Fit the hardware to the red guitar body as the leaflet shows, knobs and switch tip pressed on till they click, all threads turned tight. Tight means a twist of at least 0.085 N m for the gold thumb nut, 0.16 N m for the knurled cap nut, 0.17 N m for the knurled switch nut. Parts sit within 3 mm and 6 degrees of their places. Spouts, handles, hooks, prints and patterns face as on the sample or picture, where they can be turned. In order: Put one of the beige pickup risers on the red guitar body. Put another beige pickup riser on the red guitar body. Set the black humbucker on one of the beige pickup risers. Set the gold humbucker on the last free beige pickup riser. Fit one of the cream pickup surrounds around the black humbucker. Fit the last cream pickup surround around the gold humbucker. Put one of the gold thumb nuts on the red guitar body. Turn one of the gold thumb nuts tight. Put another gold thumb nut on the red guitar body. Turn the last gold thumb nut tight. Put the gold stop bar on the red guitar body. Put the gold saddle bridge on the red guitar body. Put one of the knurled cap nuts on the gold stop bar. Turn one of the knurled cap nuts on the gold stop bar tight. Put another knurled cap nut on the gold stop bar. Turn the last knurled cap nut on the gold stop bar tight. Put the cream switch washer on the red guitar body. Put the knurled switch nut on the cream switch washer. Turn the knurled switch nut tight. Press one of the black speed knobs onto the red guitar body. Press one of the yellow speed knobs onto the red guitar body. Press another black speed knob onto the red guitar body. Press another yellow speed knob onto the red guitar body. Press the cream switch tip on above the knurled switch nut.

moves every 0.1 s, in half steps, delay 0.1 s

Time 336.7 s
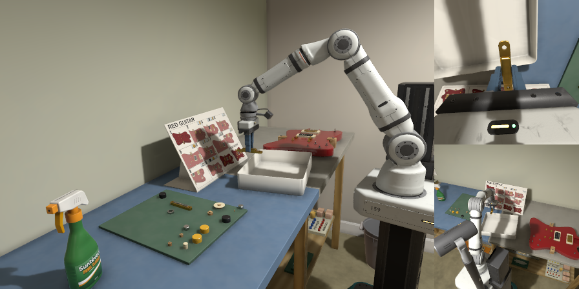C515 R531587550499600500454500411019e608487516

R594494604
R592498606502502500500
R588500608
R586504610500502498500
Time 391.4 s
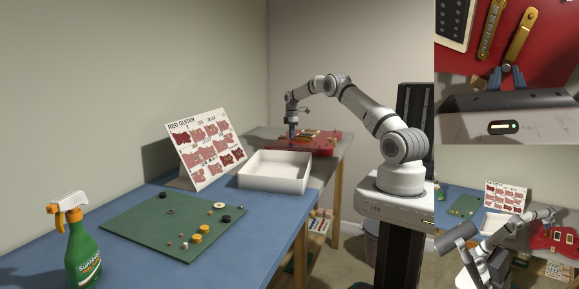C515 R602608667500600500496500400022e628527580

hold
hold
R500500498500514500500
R500500500500550500500
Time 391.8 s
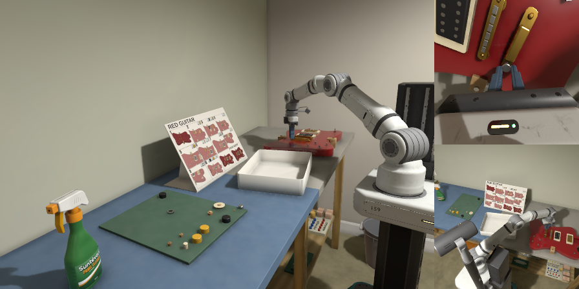C515 R602608667500600500495500400017e628527580

R502500502500582500500
R502500502500598500500
R502500502500602500500
R504500502500604500500
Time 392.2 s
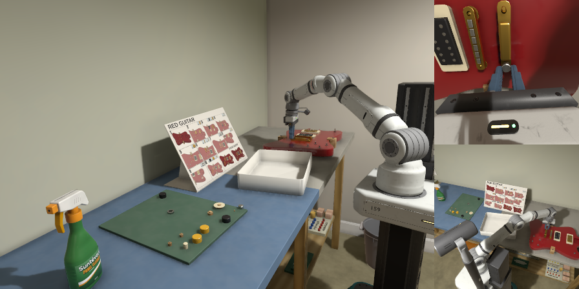C515 R603608668500600501445500417017e629527581

R504500500498590500500
R502500500498554502500
hold
hold
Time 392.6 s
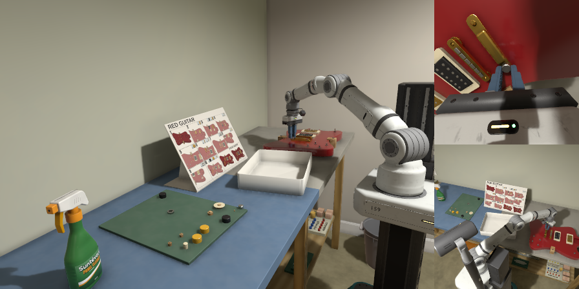C515 R603608668500600500412500452017e629528581

R498500498500504500510
R498500498500504500505
hold
hold
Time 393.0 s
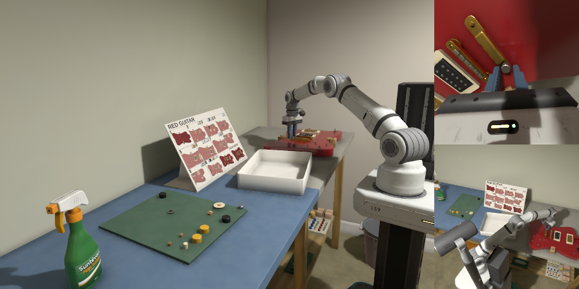C515 R603608668500600500412500453023e629528581

hold
hold
R498480496500498500500
R495462486500496500500
R481450459500494500500
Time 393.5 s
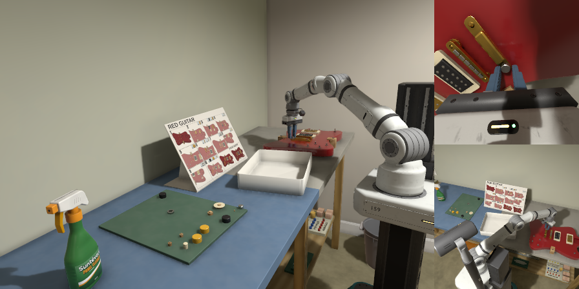C515 R603607668500600500412500453022e629527581

R467452428500490500500
R451458403500486500500
R446464388500484500504
R441470380500484500500
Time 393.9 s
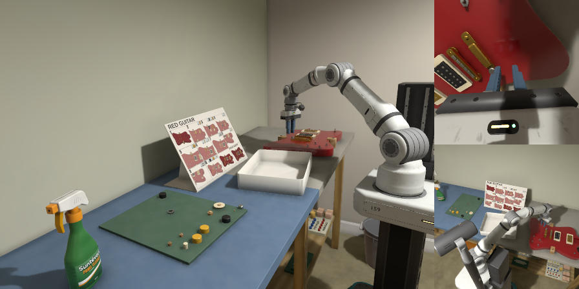C515 R597598656499600500415500448022e627513571

R441474376500484500500
R441480376500484500500
R441484378498484500500
R441484378498484500500
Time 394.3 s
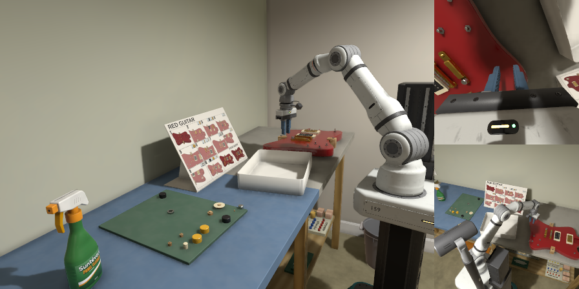C515 R585592631500600501421500438026e624498554

R441486378498484500500
R441486376498484500500
R441488378498484500500
R441490378500484500500
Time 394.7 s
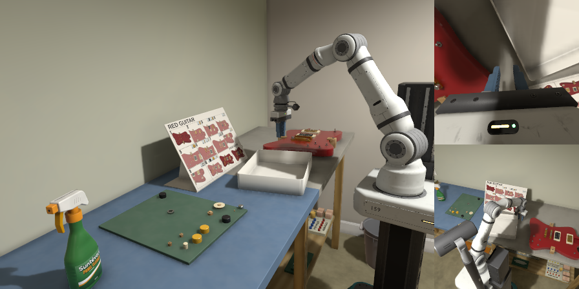C515 R573590606500600501429500430026e623489538

R441494378500484500500
R439498376498484500500
R439502378498484500500
R441506378498484500500
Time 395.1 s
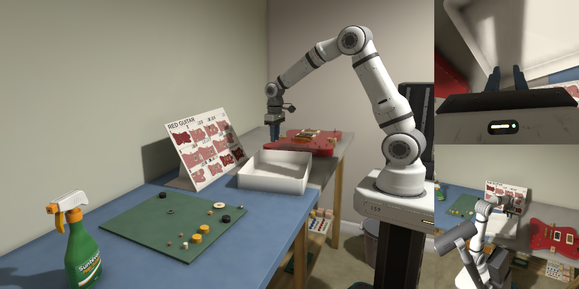C515 R560588581500600501437500422026e621484526

R441510378500484500500
R441514378498484500500
R439518378498484500500
R441522378498484500500
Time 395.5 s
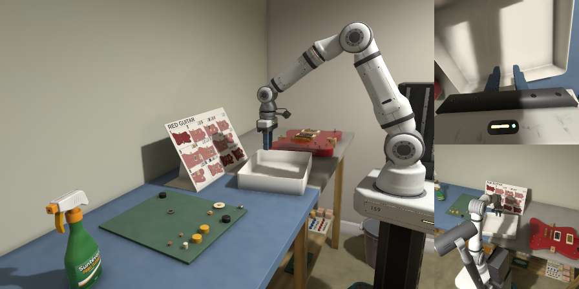C515 R548590556500600501447501415026e618483516

R441524380500484500500
R441524380500484500500
R439526380498484502500
R439528380498484502500
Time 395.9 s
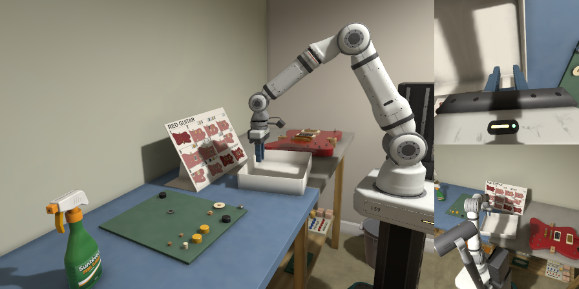C515 R536595531501600501457501410026e610485508

R441530380498484500500
R441532380498484500500
R444536384498484500500
R448536393500484500500
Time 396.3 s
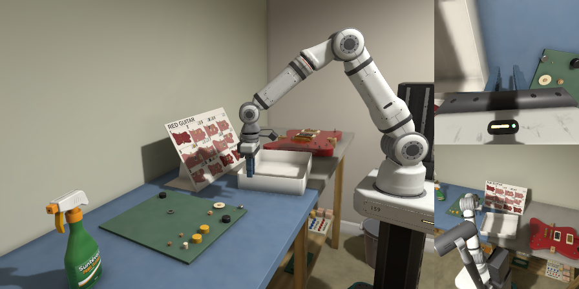C515 R524601507500600500467500406026e601489500

R453538409500486500500
R467536434498490502500
R479532459498494502500
R491518481
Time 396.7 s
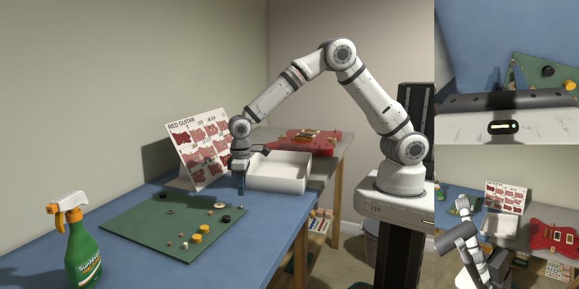C515 R514609488500600501476501403026e591497491

hold
hold
hold
hold
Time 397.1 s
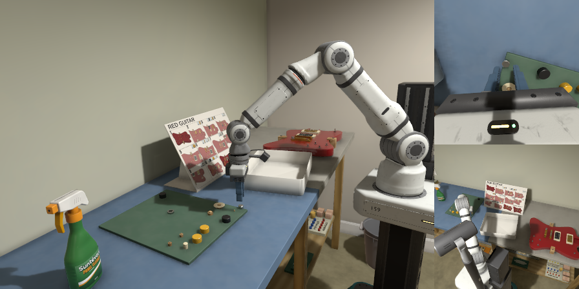C515 R513611485500600500478500403026e589498490

hold
R500516500
R500532500
R500540500
R500534500
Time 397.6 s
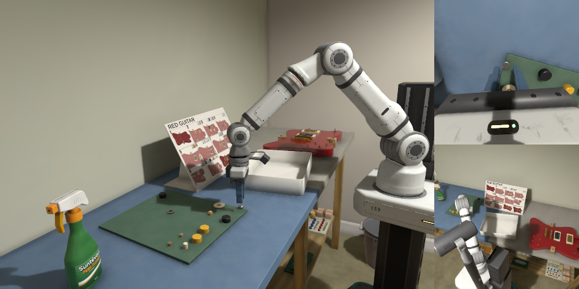C515 R513614485500600500477500403026e588499490

R502520500
hold
hold
R500500500
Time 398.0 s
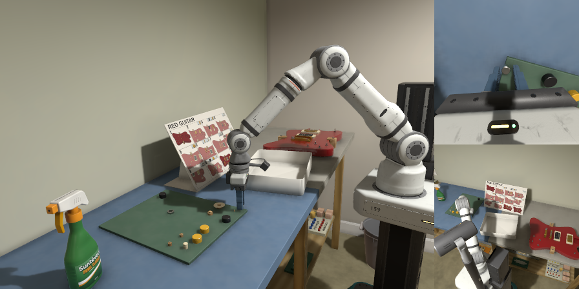C515 R513619485500600500477500403026e586501490

R500500500500500500487
hold
hold
hold
hold
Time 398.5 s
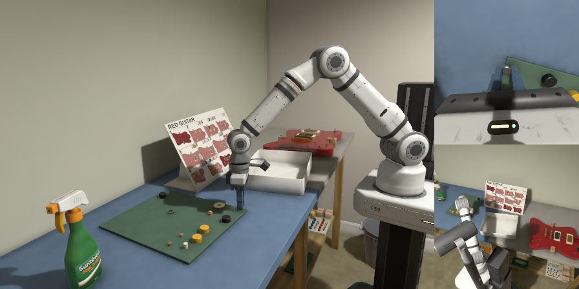C515 R513619485500600500477500403017e586501490

R500500500500500500495
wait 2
R500480500
R502458504500498500500
R516436525500490500500
R532430550500480500500
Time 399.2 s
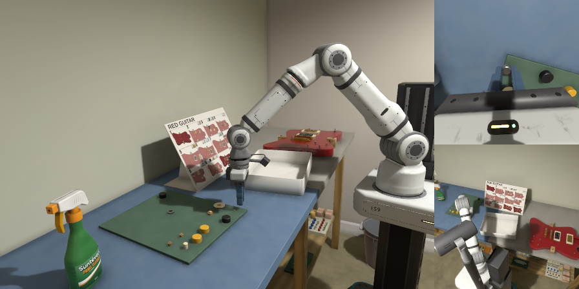C515 R514613486500600500479500402017e588499490

R550434579500472500500
R563442598500468498500
R570452609500466498500
R572456611502466500500
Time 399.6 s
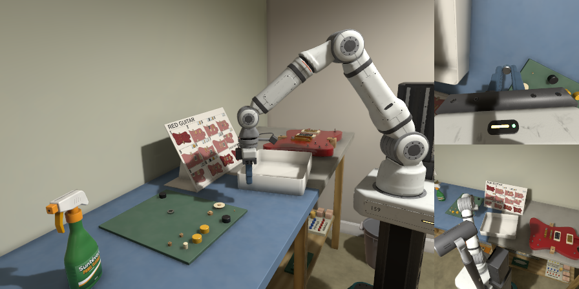C515 R524600502500600500498500400017e600490497

R572462613502466500500
R572464613502466498500
R572470615500466498500
R572472615502466500500
